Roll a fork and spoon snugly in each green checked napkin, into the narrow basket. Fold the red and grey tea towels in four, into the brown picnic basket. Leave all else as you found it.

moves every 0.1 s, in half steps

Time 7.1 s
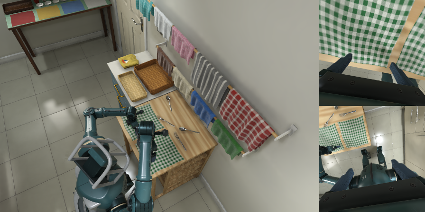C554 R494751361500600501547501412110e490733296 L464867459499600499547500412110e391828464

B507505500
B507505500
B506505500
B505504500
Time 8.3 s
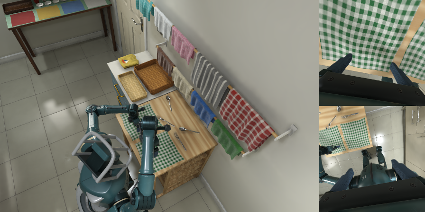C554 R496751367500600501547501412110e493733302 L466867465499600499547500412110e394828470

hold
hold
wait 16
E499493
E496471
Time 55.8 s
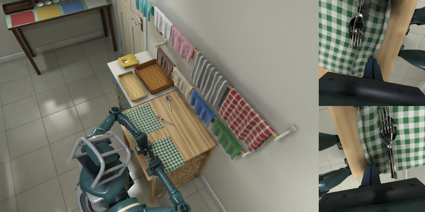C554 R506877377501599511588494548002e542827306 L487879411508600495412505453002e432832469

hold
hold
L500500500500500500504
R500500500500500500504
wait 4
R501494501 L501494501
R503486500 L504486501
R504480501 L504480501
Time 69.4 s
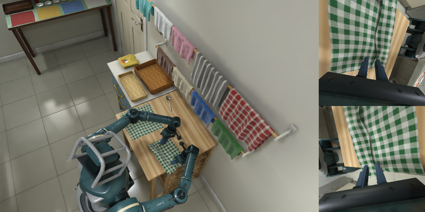C554 R537869392448585497573546551020e538823325 L518869428458584465425447460020e467816454

R507496490532498492500 L497486500504500487500
R507494487532500492500 L496486502504500487500
R507494484532500492504 L494486500504498487504
R507494484531498491500 L494484500504498487500
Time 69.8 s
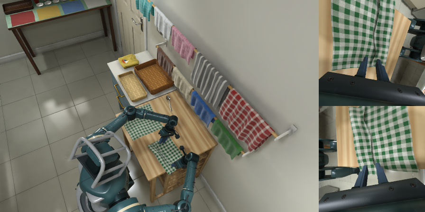C554 R539868389454587517575528560024e542825310 L517866428467589468421455458024e462814459

R507492484531498491500 L494484500502498486500
R505492483531498491500 L493484502502498486500
R507492481531498491504 L493486502504498487504
R507494481531498491500 L493488502504500487500
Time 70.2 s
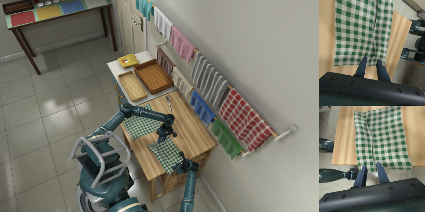C554 R540866386459585534575510565028e542829295 L515863428476592470418464456028e456812463

R505494483531498491500e491510434 L493490502504500487500
R504494484531498491500 L496492502504498487500
R504496484531498491504 L496492502504498487506
R502498486529494492500 L493496502502500489500
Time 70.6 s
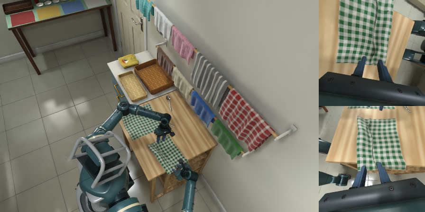C554 R541865382465577554574487566032e540831282 L514861429486595472415474454034e451811466

R501500484528490494500 L493498502503500491503
R501500484527488495500 L493500502501500493500
R499504480527486495505 L494498500501500493503
R498504479528486494500 L493498502501500493500
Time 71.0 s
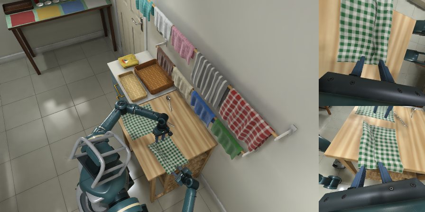C554 R541865378462566565566470569037e536835273 L513861429492596474413480454040e447811468

R498506479528486494500 L492498500501500493504
R497508480528486494500 L492498500500500492500
R497510480527488495504 L493500502501500490503
R498510479527488495500 L492500503503500491500
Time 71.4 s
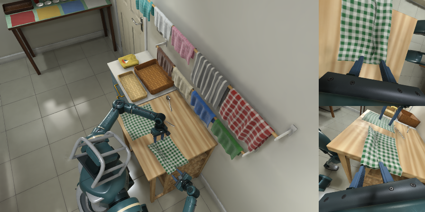C554 R540867374459554573558454567041e531839267 L511861429498597475412486454047e443811470

R497510477528486494500 L492498500501500493503
R495512479528486494500 L493498502501498493500
R495512482528486494504 L493498502501498493504
R495512485528486494500 L493500502501500493500
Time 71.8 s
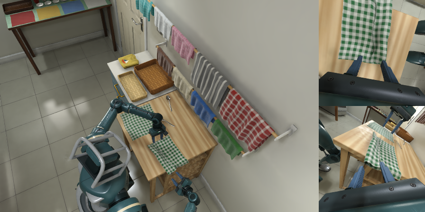C554 R539869369453541578549438561045e526844263 L509860430503597476412491453054e439811471

R495514485527488492503 L494500503503500491503
R495514487527488492500e486520500 L496500504501500490500
R495512490528486494500e489520506 L496498504500500492503
R496512493528486494500 L497500503501500493500
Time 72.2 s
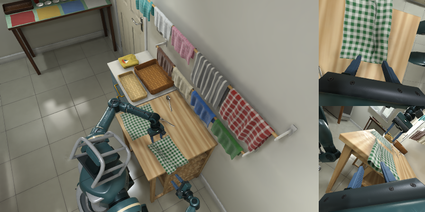C554 R539872367447527580540424551048e523849263 L508860430509597476412497453060e434811473

R496512496525488494505 L499500501501500493504
R494516500527492492500 L499500504
R496518504528496491504 L497500506500500497503
R496520507529496492500 L497500506
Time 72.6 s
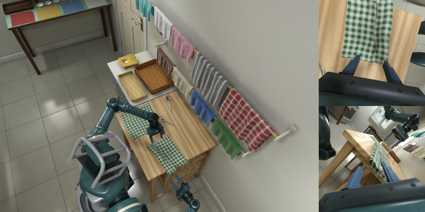C554 R538875367444514582532413537057e520855266 L508860431513596477412500453067e432811473

R495518509529496492503e473544532 L497500503500500500503
R496514507529498492500e467548535 Le500492500
R496510504527498492500e470540532 L499500501
R497504503517500494500e484522520
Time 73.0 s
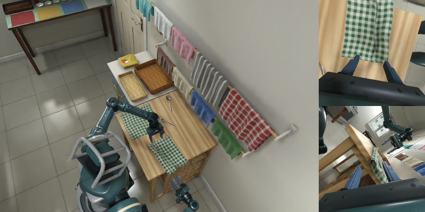C554 R537878368443500582526405519060e514864273 L508860432512597477412500453070e432810473

hold
L500500500
hold
R499500501500500500495
R497496509
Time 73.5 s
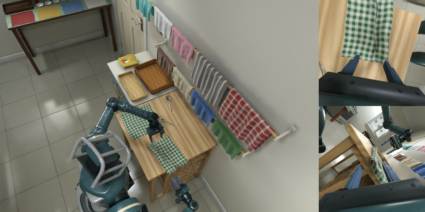C554 R537878368443500582526405517055e513865274 L508860432512597477412500453070e431810473

R493494519500498500495e495508514
R491492527
R490492529500500500500
R488494527
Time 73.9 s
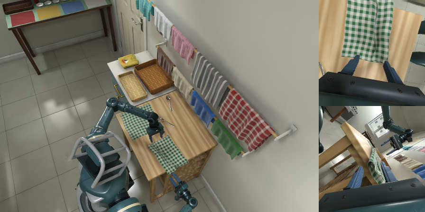C554 R536876372442500582526405518050e513866277 L508860432512597477412500453070e432810473

R488498522500500500497
R488500519
R489500517
R488500516
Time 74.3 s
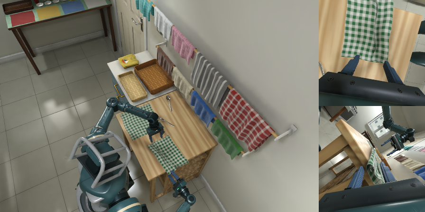C554 R533876378442500582526405518047e512868279 L508860432512597477412500453070e432810473

R489500514500500500497
R493500510
R496500507
hold
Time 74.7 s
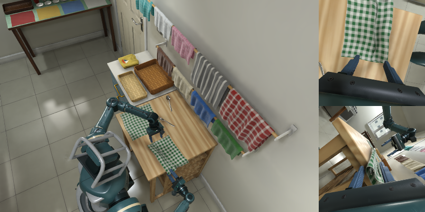C554 R531876380442500582526405518044e511868280 L508860432512597477412500453070e432810473

hold
hold
R499500501500500500495
R497500503
hold
